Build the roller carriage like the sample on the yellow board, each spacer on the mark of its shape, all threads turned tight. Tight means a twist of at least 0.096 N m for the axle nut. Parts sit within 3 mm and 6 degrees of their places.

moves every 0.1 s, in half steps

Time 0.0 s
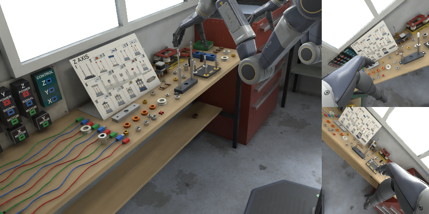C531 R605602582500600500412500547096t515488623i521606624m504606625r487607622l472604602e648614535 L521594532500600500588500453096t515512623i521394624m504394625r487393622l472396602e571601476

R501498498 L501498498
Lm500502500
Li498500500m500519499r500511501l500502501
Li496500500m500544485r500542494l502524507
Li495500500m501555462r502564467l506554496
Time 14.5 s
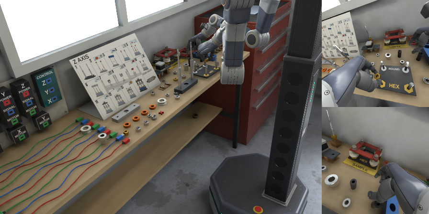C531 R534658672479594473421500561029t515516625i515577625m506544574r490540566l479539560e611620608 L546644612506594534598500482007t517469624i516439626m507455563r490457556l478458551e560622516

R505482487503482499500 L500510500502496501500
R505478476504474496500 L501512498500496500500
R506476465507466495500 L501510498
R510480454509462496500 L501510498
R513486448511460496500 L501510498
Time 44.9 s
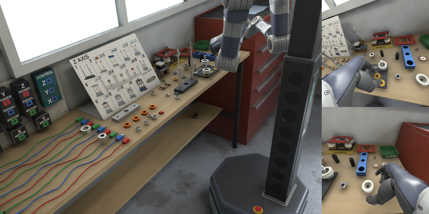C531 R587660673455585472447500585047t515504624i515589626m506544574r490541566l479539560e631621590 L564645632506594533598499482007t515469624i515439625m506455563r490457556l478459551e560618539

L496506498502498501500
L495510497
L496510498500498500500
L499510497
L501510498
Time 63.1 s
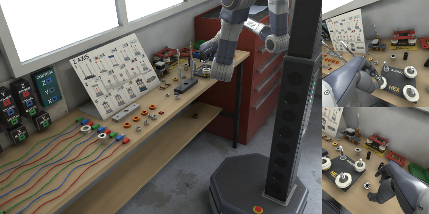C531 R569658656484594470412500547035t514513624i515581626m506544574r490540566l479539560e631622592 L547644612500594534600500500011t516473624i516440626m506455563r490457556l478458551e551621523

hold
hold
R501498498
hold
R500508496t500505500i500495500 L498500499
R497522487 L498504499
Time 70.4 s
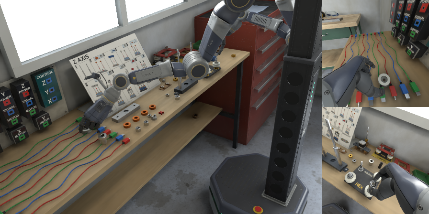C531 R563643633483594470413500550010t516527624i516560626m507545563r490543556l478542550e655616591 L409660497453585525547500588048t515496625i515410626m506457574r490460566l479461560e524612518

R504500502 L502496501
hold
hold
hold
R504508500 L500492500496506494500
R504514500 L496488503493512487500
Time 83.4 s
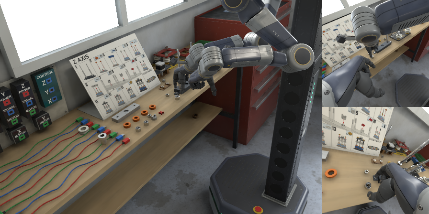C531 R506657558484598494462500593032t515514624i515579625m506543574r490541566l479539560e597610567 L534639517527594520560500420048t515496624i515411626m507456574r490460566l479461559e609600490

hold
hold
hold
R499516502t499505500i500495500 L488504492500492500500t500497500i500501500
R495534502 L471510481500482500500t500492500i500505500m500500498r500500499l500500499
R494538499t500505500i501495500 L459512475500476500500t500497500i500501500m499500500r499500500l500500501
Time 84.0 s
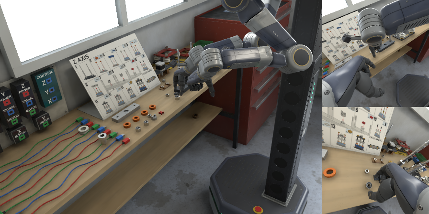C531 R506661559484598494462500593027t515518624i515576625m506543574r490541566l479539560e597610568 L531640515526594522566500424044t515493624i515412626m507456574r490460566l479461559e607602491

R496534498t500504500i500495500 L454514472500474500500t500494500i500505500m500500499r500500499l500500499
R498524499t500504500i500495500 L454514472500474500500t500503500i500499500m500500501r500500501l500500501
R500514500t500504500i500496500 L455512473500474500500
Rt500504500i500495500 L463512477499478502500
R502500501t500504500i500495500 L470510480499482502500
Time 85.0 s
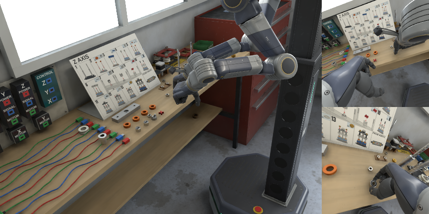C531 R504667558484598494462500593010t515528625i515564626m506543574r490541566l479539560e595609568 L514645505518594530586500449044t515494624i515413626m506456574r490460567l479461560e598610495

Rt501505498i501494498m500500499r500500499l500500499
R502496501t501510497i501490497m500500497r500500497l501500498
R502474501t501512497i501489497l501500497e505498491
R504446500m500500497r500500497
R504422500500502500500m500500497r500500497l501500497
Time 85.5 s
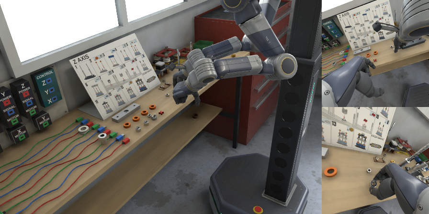C531 R504661558484598494462500593009t515529624i515562625m506544571r490541563l479539557e596609567 L514645505518594530586500449044t515494624i515413626m506456574r490460567l479461560e598610495

R505406503m500500497
R502398505m500500497r500500497l500500498
R502396505m500500497l500500498 L497500501500498500500
R501394507m500500497r500501497l500500498 L479500505500490500500
R499394511 L457498510499480502500
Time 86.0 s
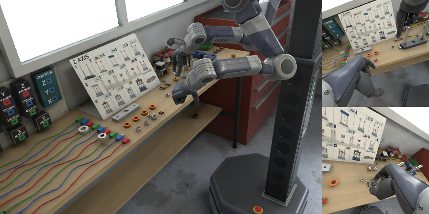C531 R505633559484598494463500593009t515529624i515562625m506544567r490541559l479539553e594606564 L512645505517594530587500452044t515494624i515413626m506456574r490460567l479461560e597611496

R495396518m500500497r500501498l500501498e475472478 L435498514498468499500
R495400527499502502500 L416498516500460500500
R498414548 L404498517499456502500
R502432572m500501498r499501499l500501499 L401498515499454502500
R510462590 L401500515499454502500
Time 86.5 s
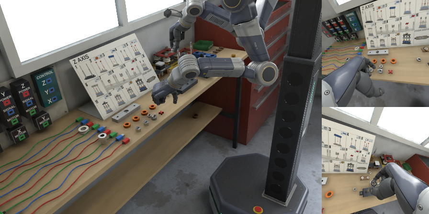C531 R504608570483598493464500593009t515529624i515562625m506544564r490542557l479540551e587601562 L487645509505594534599500487044t515494624i515413626m506456574r490460567l479461560e583618504

R517488600 L400502512499456502500
R525508602 L400504508500458500500
R533518599502502501500 L399506501498460499500
R538526593 L400508494497462501500
R542530590501502498500 L402512491499464502500
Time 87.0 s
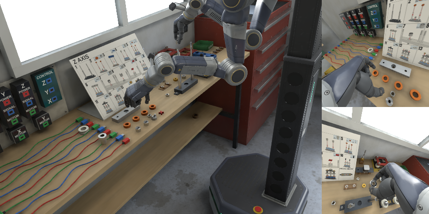C531 R510611598483598494464500593009t515529624i515562625m506545562r490542556l478541551e591609572 L458647511492594534597499526044t515494624i515413626m506456574r490460567l479461560e559622521

R545536588e536530531 L402514486499466502500
R549542585 L402516482497470501500
R552546578 L402518477497472501500
R556550575 L403522474497474501500
R561552569500502500500 L405524470497476501500
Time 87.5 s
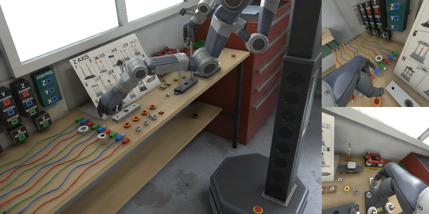C531 R524623621484598494465500594009t515529624i515562625m506545562r490542556l478541551e604618583 L429652506483594530586499552044t515494624i515413626m506456574r490460567l479461560e532614534

R564554564 L409524467499478502500
R569552559 L417520469499480502500
R571550558 L429518471498482499500
R566546556 L446514477498488499500
R558540549 L462510483499492502500
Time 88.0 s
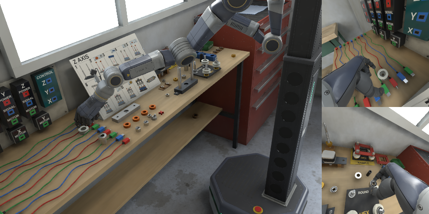C531 R542638638484598494465500594009t515529624i515562625m506545562r490542556l478541551e627622594 L407658498479594526576499565044t515494624i515413626m506456574r490460567l479461560e511601530

R547532540 L480506490499494502500
R537524530502502501500
R521512517
R508502506
hold
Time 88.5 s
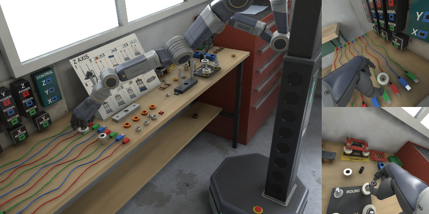C531 R549643645483598495466500594009t515529624i515562625m506545562r490542556l478541551e636621597 L404659497477594526574500567044t515494624i515413626m506456574r490460567l479461560e509599528

R503500499
hold
hold
R503500499 L504496500
hold
R503500499
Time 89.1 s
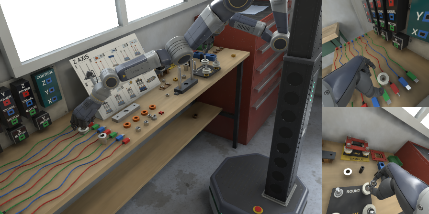C531 R549643644484598495466500594009t515529624i515562625m506545562r490542556l478541551e637621597 L404659497477594525574500567044t515494624i515413626m506456574r490460567l479461560e509599528

L503498499
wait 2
R504508502t500516495i502485495r500501500l500501500 L497512505t500494500i500503500
R505514503t500517495i503484495 L495528511
R504514502 L493534510i500504500
R502512501499500502500t502517495i503483494 L494530508t500496500i500504500
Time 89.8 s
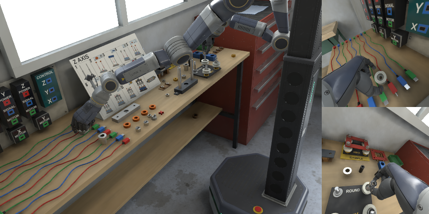C531 R550646645484598495466499594009t514530624i516562625m506545562r490543556l478542551e638621598 L403664499477594526574500567037t515488624i515416626m506456574r490460567l479461560e507598525

R503510499 L496520507t500497500i500504500
R501512498 L504524506i500504500
R498516499 L504524506i500505500
R496522498 L502524505t501495501i500505500
R496532498 Li500505500
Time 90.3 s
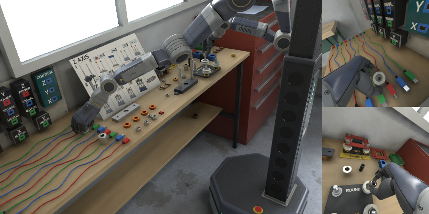C531 R550649645482598494466499594008t515530624i516562625m506545562r490543556l478542551e640621599 L402665499477594526574499567035t514490624i515423626m506456574r490460567l479461560e505596523

R499534497 Li500506500
R499524497 Lt502494500i500506500
R501512498 Lt499496500i500506500
R505506498 Lt499496500i500506500
R504506500 Lt499495500i500506500
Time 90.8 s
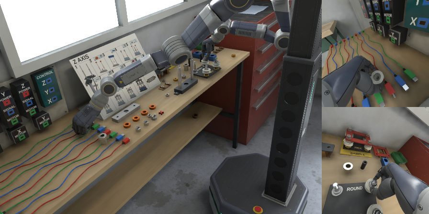C531 R550655645483598494466500594008t514530624i516562625m506545562r490543556l478542551e642620600 L402668500477594526574500567025t516484625i515430626m506456574r490460567l479461560e506597523

Lt499499499i500503499
Lt499492499i501509498m500500499r500500498l500500499
Lt499486497i502515495m500500497r500500497l501500497
Lt499482497i502518495
Lm500500497r500500497l501499497
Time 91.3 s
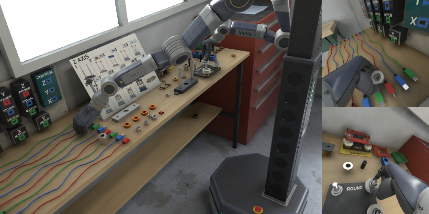C531 R550656645483598494466500594009t514530624i516562625m506545562r490543556l478542551e642620600 L402668500477594525574500567022t517482624i515433625m506456572r490460564l479461558e506597523

L503494499t499482496i502517495m500500497r500500497l501500497
L503490499m500500497r500500497
L504484497m500500497r500500497l500500498
L505474498t499488498i502513497m500500497r500500497l500500498
Rt503517495r500500499 L508462502t500493499i502508498m500500497l500500498
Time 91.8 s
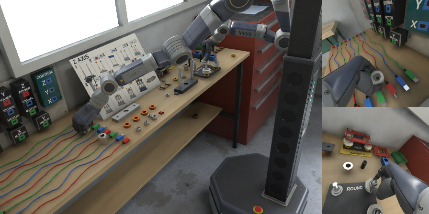C531 R550656645483598494466500594008t514530624i516562625m506545562r490543556l478542551e642620600 L402665499477594525574500567022t515481624i515433625m507456567r490460560l479461554e507597525

L510458503m500500497r500499498l500499498e507500526
L506472501m500500497
Li501509498m500499498
L502496501r499499499l500499499
hold
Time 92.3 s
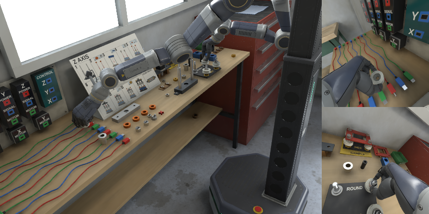C531 R550656645483598494466500594009t515530624i516562625m506545562r490543556l478542551e642620600 L403659500477594525574500567023t515482624i515432625m507455564r490459558l479459552e508598529

hold
Rt502513496i502488496 L521484513500502500500t501492499r500498499
Rt501504499i501496499 L539466529
R503502499t500499500i500501500 L557456547500504500500t501491499
R503498499t500498500i500502500 L568450557500506500500t501489499i501511498
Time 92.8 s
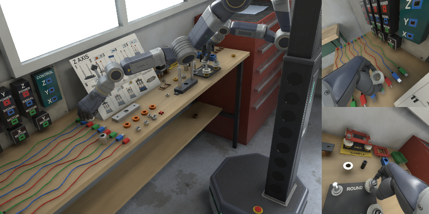C531 R550656645483598494466500594010t515529624i516564625m506545562r490543556l478542551e642620600 L410653506478594526575500566023t516482624i515432625m507455564r490457556l478459551e516603536

R503480499t500496500i500503500 L572452566498506499500t501487498i501513497m500500499
R504460502500498500500t500496500i500503500 L573460573498506499500t502485498i502515496
R512454515501496498500t500488500i499512500m500499505r500498504l501499504 L574472575501506498500t502484497i503517495
R524460532502492496500t500488500i499514500m500499506r500499504l500499503 L573480577501506498500t502482497i503518495l500499500e573524519
R538466553504488493500t500490500m500501507r500498507l501498506e488502494 L573482582499506497500e572522512
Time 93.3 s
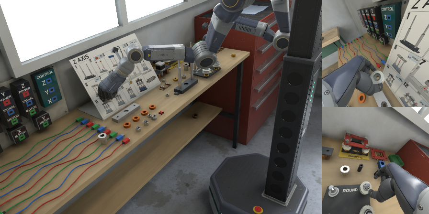C531 R552647648485599494463500593026t515518624i515575626m506544566r490541559l478541554e640621598 L430644525479594526579501562022t516481624i516433625m507455563r490457556l478459551e537612544

R551470568505486491500m500500506l500499503 L573482582499506497500
R555476573505484491500m500500505r500500504l500500503 L573482582499506497500
R556482575505484491500m500499504r500500502l500500502 L573480582499506497500
R556486575505484491500r500500502 L572478579499506497500
R555488573507484490500r500500502 L572480579499506497500
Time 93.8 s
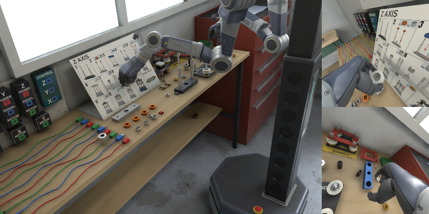C531 R567641669493600496450500586033t515513624i515580625m506544574r490541564l478540558e627622593 L450638548482595526582500557022t516481624i515433626m507455563r490457556l478458551e555617540

R548488565506486492500r500500502l501500501 L571482581499506497500
R542490555505488494500 L571482581499506497500
R533494541505490494500 L573484582499506497500
R523496530504492496500 L573486582496506498500e524498505
R512496515 L573488582496506498500e522494513
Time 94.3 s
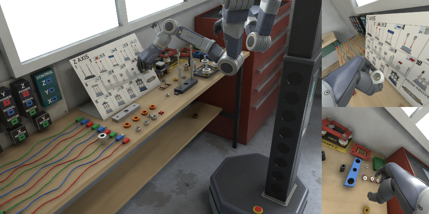C531 R577639683499600500441500581033t515513624i515580625m506544574r490541566l479539559e607620595 L470633571484596525585501553022t516481624i515433626m507455563r490457556l478458551e564618537

L570490583497508496500
R501498498501500498500 L569490582497508496500t500488498i501513497r500500499
L569492582497506496500t500490498i501511497
L568494583497506496500t500493499i501509498
L568494583496506498500
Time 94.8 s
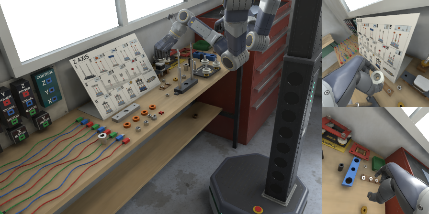C531 R578639684500600500441500580033t515513624i515580625m506544574r490541566l479539559e607619596 L489631594488597523588500547023t516482624i515433625m507455563r490457556l478458551e568616543

L570494583496506498500m500500501r500500501
L572494579498508499500i501508498l501501500e524478537
L574498575499510497500
L578506571499508497500
L578522564502508501500
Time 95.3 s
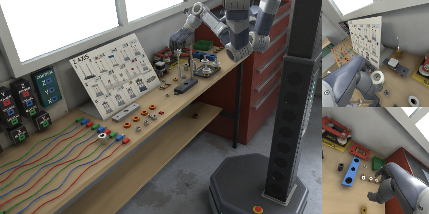C531 R578639684500600500441500580033t515513624i515580625m506544574r490541566l479539559e607619595 L510631617491597521591500541023t516482624i515432625m507455563r490457557l479459551e574610552

L577540552504508502500
L576546532508506502500
L572544512514506503500t501491499i502509498
L558536496513506505500
L542526488510504503500t500492499
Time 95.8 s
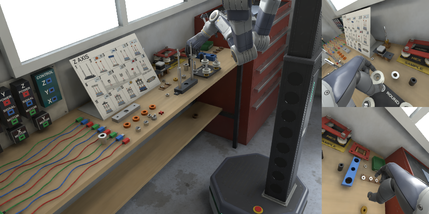C531 R578639684500600500441500580033t515513624i515580625m506544574r490541566l479539559e607619596 L530642625489595529594500535023t516482624i515432625m507455564r490457557l479459551e578613545

L521514490506502501500
L504504496
hold
hold
L502498496
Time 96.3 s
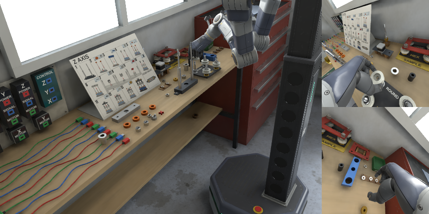C531 R578639684500600500441500580033t515513624i515580625m506544574r490541566l479539559e607619596 L532645624488594532594500534023t516482624i515432625m507455564r490457557l479459551e578615541

hold
R501498494
R499498493
hold
hold
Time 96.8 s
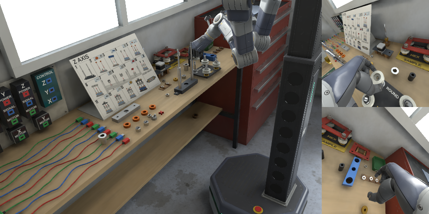C531 R578639683500600500441500580033t515513624i515580625m506544574r490541566l479539559e607620595 L533644624489594532594500534023t516482624i515432625m507455564r490457557l479459551e578615541

hold
L497506496502500501500
L497512496501500503500
L497512496
L497510496t501492499i500508498
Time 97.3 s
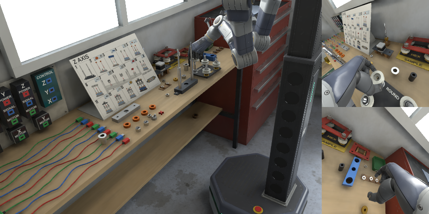C531 R578639683500600500441500580033t515513624i515580625m506544574r490541566l479539559e607620595 L532647624487594532594501534023t516482624i515432625m507455564r490457557l479459551e578615541

L499510497
L499510497
L500514496
L502520496t501491499i502510498
L501526498t500492499i501509498
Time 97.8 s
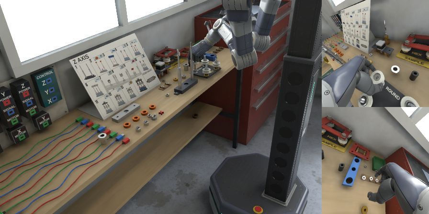C531 R577639683500600500441500580033t515513624i515580625m506544574r490541566l479539559e607620595 L532651624487594532594501534023t517482624i515432625m507455564r490457557l479459551e577616540

L501532498
L502536496
L502536496
L501524498t500491499i502510498
L501510498t500489498i502512497r500500499
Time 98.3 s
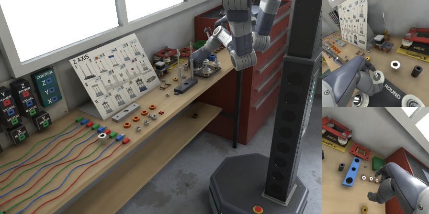C531 R578639683500600500441500580033t515513624i515580625m506544574r490541566l479539559e607620595 L532660624487594532594501534023t517482624i515432625m507455564r490457557l479459551e576616539

Lt499491499i501510498m500500499
Lt499492499i501509498
hold
Lm500500501
hold
hold
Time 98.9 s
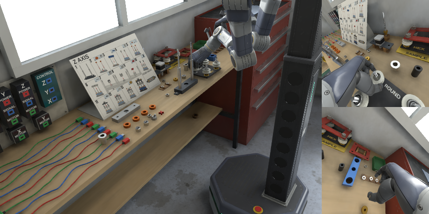C531 R578639683500600500441500580033t515513624i515580625m506544574r490541566l479539559e607620595 L532660624487594532594501534023t516482624i515432625m507455564r490457556l479459551e576616539

L500500496
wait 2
Lt500494500i501507499
L500500496t500498500i500502500
Lt500501500i500499500
L500498496t500502500i500498500
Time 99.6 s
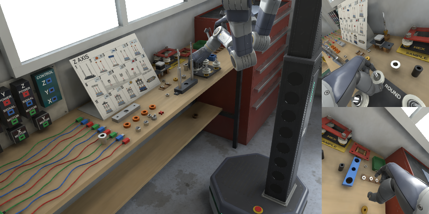C531 R578639683500600500441500580033t515513624i515580625m506544574r490541566l479539559e607620595 L532660624487594532594501534025t517483625i515431626m507455564r490457556l479459551e576616539

L500478496t500503500i500497500e508498502
L499456497t500504500i500496500
L497442501t499508500i500489500m500501505r500500503l500500503
L490438506495502497500t499506500m500501507r500501504l500501503
L466450519481508493500t499501500m500501507r500503505l500502506
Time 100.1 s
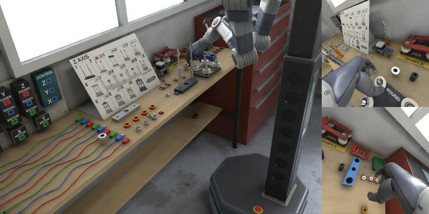C531 R578639683500600500441500580033t515513624i515580625m506544574r490541566l479539559e607620595 L530647625490595529595500533038t516491625i515420626m507456569r490458559l478460554e578615541

L443470525467514490500t499497500m500500505r500502505
L436494506461516489500m500500504r500500504l500500503
L442516477464514491500r500499503l501500502
L464534455477510493500r500500502
L487544446490504497500r500500502l500500501
